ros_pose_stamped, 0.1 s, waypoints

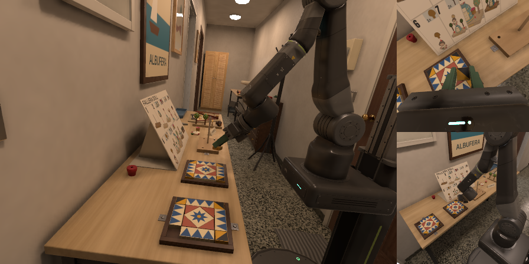R 476 -40 115, 61 -28 -75, -52 -85 -10, 29. Camera 560 724 389, 0 -96 -29, -100 -3 9
pose: {position: {x: 0.4758, y: -0.0398, z: 0.1145}, orientation: {x: 0.895, y: -0.270, z: 0.353, w: 0.049}}
gripper: {position: 0.0287}

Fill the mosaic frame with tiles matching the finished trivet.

pose: {position: {x: 0.4942, y: 0.0148, z: 0.1149}, orientation: {x: 0.930, y: -0.132, z: 0.344, w: -0.011}}
gripper: {position: 0.0003}
